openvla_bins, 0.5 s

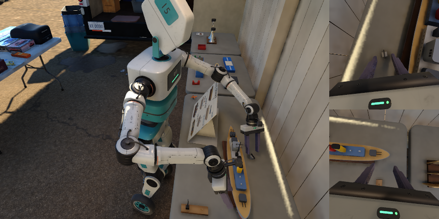R 275 371 891, 41 78 48, -22 59 -78, 70. L 528 248 1266, 10 97 23, -97 15 -21, 54. Base. Camera 1016, 0 -79 -61

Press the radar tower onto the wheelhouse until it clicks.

128 128 128 128 128 128 140 130 152 133 127 129 128 92 128 128 128
